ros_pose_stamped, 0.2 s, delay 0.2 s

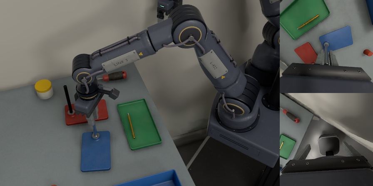R 445 22 210, 0 0 -100, 0 -100 0, 110. L 434 516 113, 0 0 -100, -24 97 0, 19. Camera -109 1005 975, 40 -57 -72, -82 -57 -1
right_pose: {position: {x: 0.4449, y: 0.0219, z: 0.2098}, orientation: {x: 1.000, y: 0.001, z: -0.001, w: 0.001}}
right_gripper: {position: 0.1100}
left_pose: {position: {x: 0.4338, y: 0.5156, z: 0.1134}, orientation: {x: 0.121, y: -0.993, z: 0.001, w: 0.001}}
left_gripper: {position: 0.0187}

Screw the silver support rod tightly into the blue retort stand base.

right_pose: {position: {x: 0.4450, y: 0.0217, z: 0.2098}, orientation: {x: 1.000, y: 0.001, z: 0.000, w: 0.000}}
left_pose: {position: {x: 0.4339, y: 0.5155, z: 0.1135}, orientation: {x: 0.120, y: -0.993, z: 0.001, w: 0.001}}
left_gripper: {position: 0.0000}
